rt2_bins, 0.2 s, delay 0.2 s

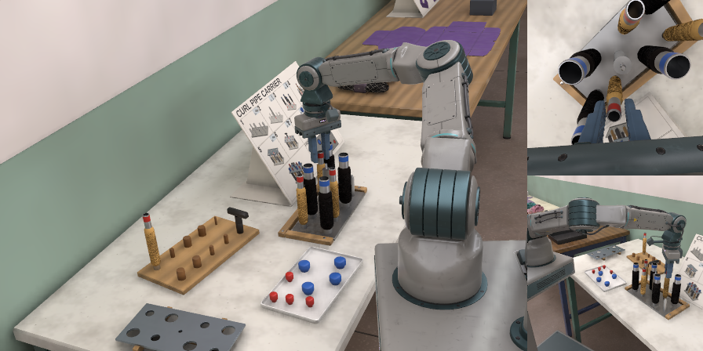R 294 -563 145, 0 0 -100, 83 55 0, 24. Base. Camera 194 993 906, 14 -88 -46, -99 -11 -10

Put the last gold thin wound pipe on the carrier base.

0 128 128 131 128 128 128 193 128 128 128
